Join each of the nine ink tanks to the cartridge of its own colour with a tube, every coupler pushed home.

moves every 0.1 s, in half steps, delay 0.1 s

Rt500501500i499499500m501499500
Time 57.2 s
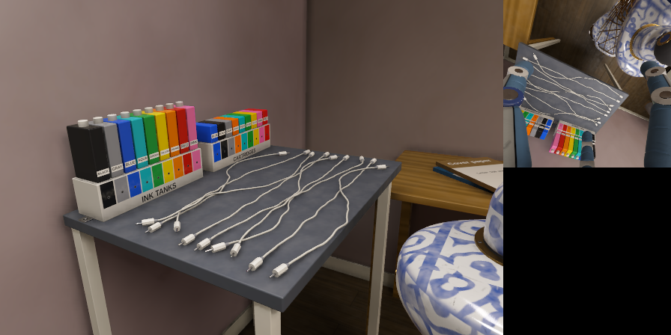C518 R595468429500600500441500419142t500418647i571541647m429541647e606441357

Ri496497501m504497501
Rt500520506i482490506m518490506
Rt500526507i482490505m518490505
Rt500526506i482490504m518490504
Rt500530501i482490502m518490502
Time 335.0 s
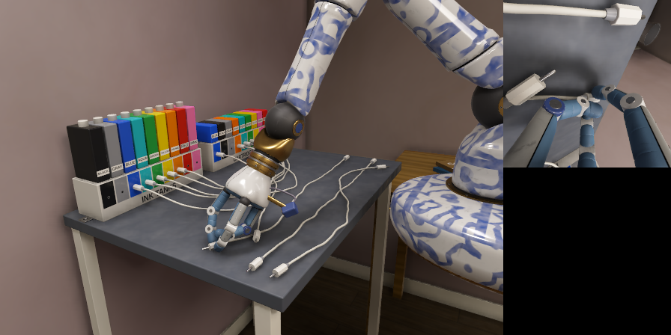C518 R483583401450582472429442459011t500512628i512507648m488506648e557464434

R502504501i487492493m513494494
Rt500501497
Rt500501497m512495494
hold
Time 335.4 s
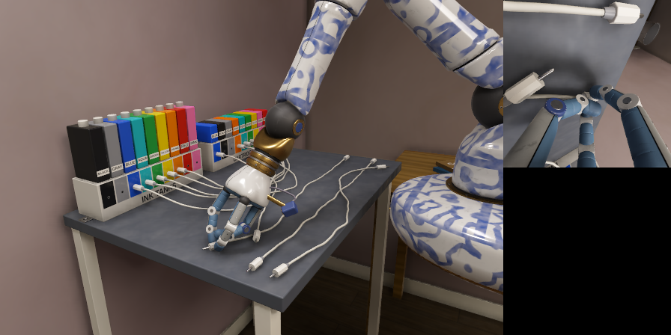C518 R483583401449582472430442459009t500512628i512506648m488505648e558464433

Rt500500499
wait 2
R497502512501510498500
R492500518501518498500
R494500515500514500500
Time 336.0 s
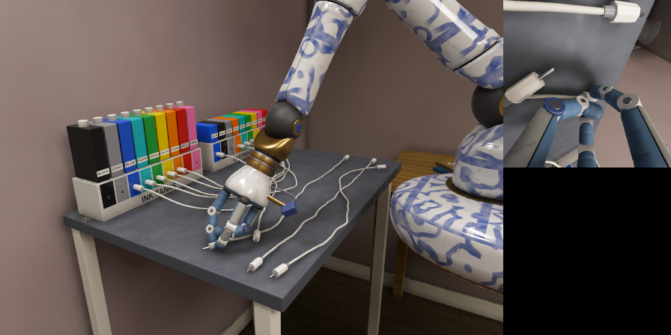C518 R482582401449582473429442461009t500512626i512505648m489504648e558464432

hold
R498502504
hold
Rt500500502i505503500m494504500
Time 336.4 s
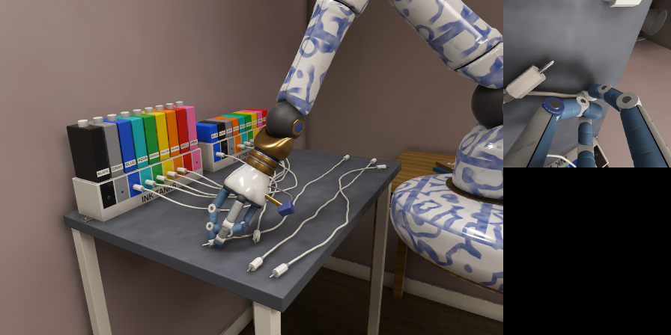C518 R481582403447581476426442465008t500512626i512503647m489502647e558463429

Ri507504499m493504499
Rt500499502i507505499m493504499
Ri508505500m492505500
Rt500500499i504504501m495505501
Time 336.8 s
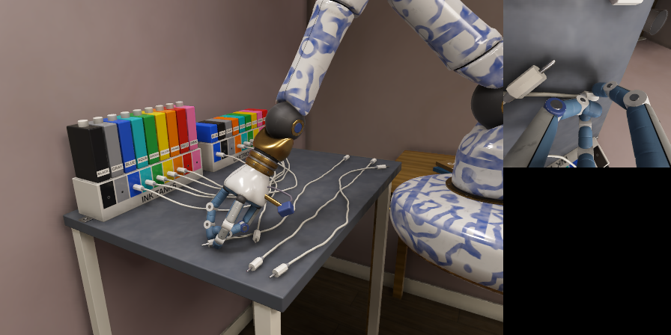C518 R481583403447582476426442465019t500511628i520508646m482507646e557463429

Rt500501498i501503501m498504501
Rt500501498i499502500
Rm501501500
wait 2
R500480500
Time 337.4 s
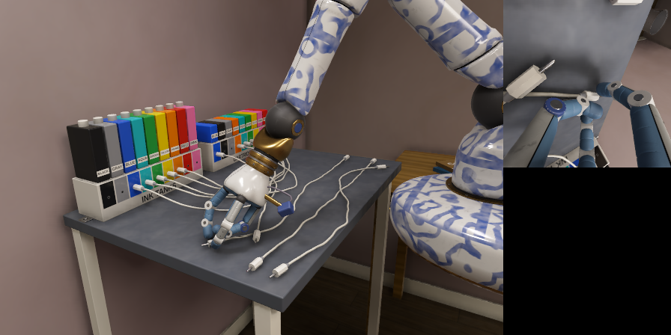C518 R481583403447582476426442465023t500513626i520511647m480511647e557463429

R501462498499500502500
R501460498494500510500t500500501
R499466497490498520500
R499470497488500523500
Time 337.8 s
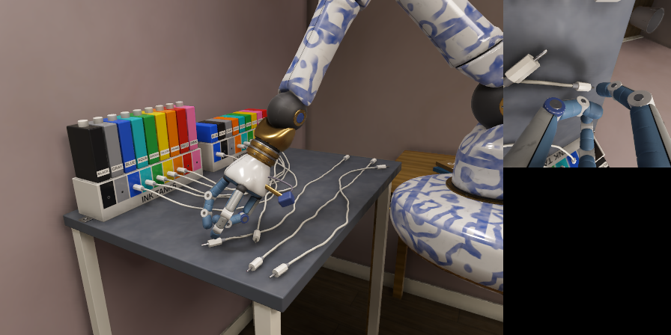C518 R481577403445580475428439466023t500513626i520511647m480511647e561460431

R500472496491500522500t500499501
R501482498494500515500t500499502
hold
hold
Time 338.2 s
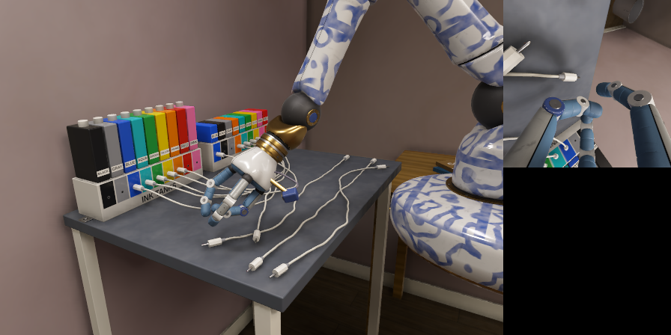C518 R481571402434569470438427471022t500512628i520511647m480511647e564458428

hold
R502516501505500489500t500501498
R506530502509502478500t500501497
R505538504513502475500
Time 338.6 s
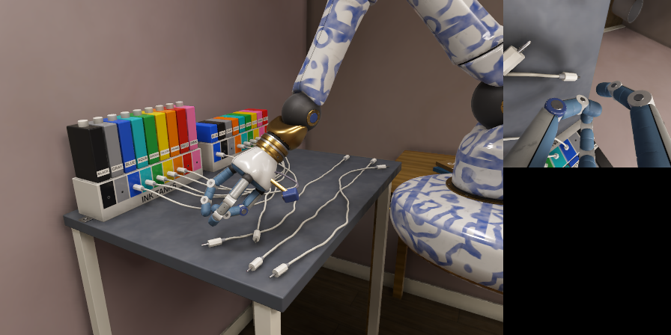C518 R481573403437573471434431469022t500512628i520511647m480511647e562459429

R503540503511502479500
R501538503506502485500
R502532501
R502518501
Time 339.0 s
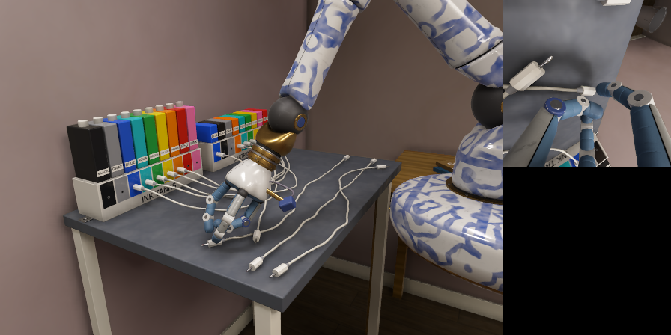C518 R482581404447582477426442466023t500513626i520511647m480511647e559462429

hold
Rt500500501
hold
Rt500499501i492496500m508496500
Rt500499501i491496500m509495500
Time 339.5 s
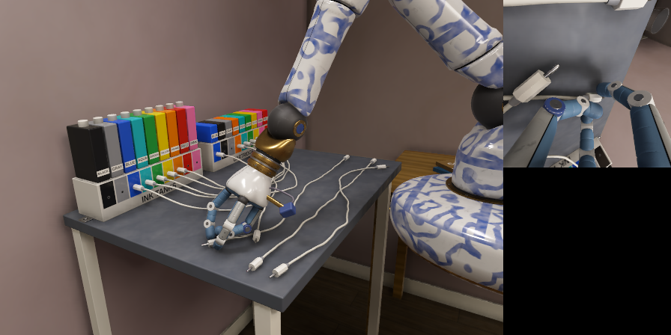C518 R482583404447582477425443466022t500513627i520511647m480511647e557463428

Rt500499501i491495499m509495499
Rt500500502i490495498m510494498
Rt500500502i490494498m511493497
Rt500500501i489494497m511493496
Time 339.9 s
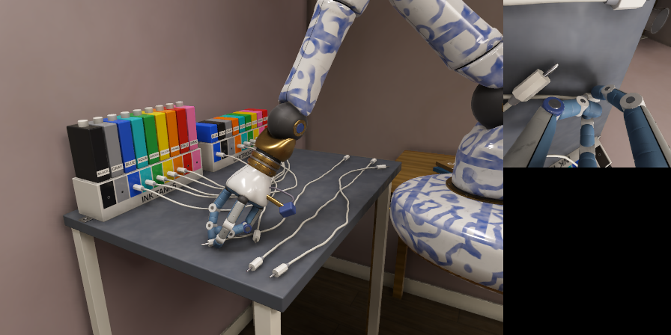C518 R482583404447582477426442466010t500512629i512507648m488507648e558463428

Rt500501497i488494495
Rm510495495
hold
Rt500500499m511496495
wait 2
Rt500512487
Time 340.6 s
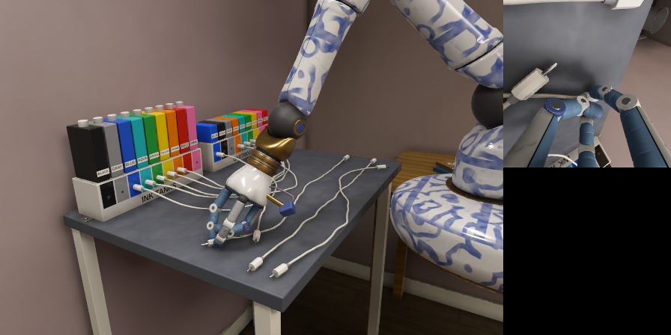C518 R482582404447582477426442466010t500513626i511506648m488506649e558463428

Rt500514484
Rt500512486
Rt500505491
Rt500502493
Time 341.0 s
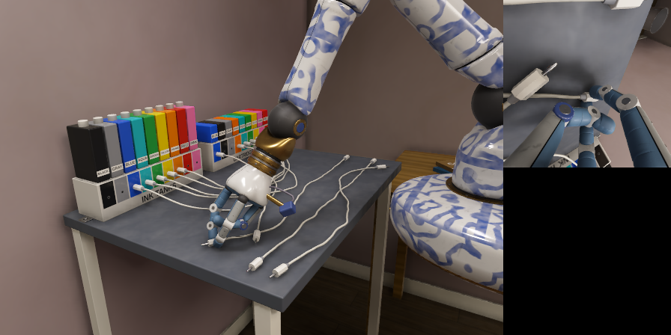C518 R482582404447582477426442466019t500527609i511506648m488506649e558463428

Rt500501494
Rt500501495
hold
hold
